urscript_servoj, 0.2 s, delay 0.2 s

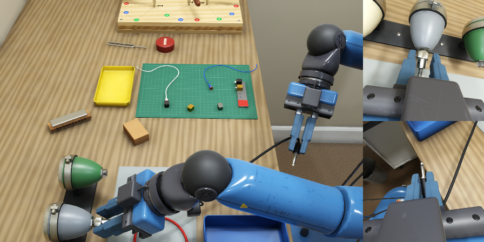R joints -17 -24 139 36 -80 -45, 333 -3 83, 30 70 -64, 92 -40 0, 11. L joints -6 18 92 0 -60 5, 708 150 73, 76 -8 -64, -5 -100 6, 27. Torso joints 609. Base. Camera 593 554 709, -3 -71 -70, -100 4 0
servoj([-0.2935, -0.4107, 2.4176, 0.6360, -1.3929, -0.7800]) # right
rq_move(224) # right
servoj([-0.1047, 0.3227, 1.6025, -0.0011, -1.0515, 0.0860]) # left
rq_move(182) # left
set_torso([0.609])
set_base([0.000, 0.000, 0.0000])

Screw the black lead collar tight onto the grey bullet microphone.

servoj([-0.2933, -0.4109, 2.4186, 0.6348, -1.3938, -0.7793]) # right
rq_move(255) # right
servoj([0.1065, 0.3146, 1.4565, 0.8269, -0.9522, 0.0707]) # left
rq_move(183) # left
set_base([0.000, 0.000, -0.0003])
